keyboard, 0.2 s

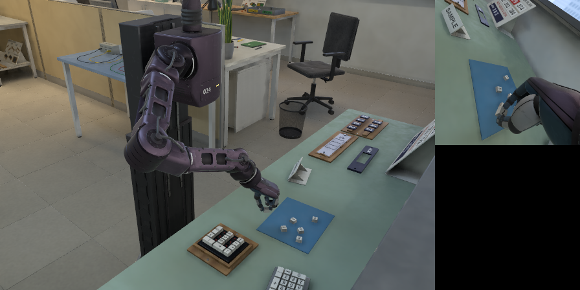R 151 667 865, 3 100 -1, 100 -3 8, 5, tips 13 27 104, 13 52 105, 6 37 59, -8 34 53, -18 33 48. Base. Camera 1502, 0 47 88, 100 -1 0

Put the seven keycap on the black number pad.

> a9 r4 s7 q13 x5
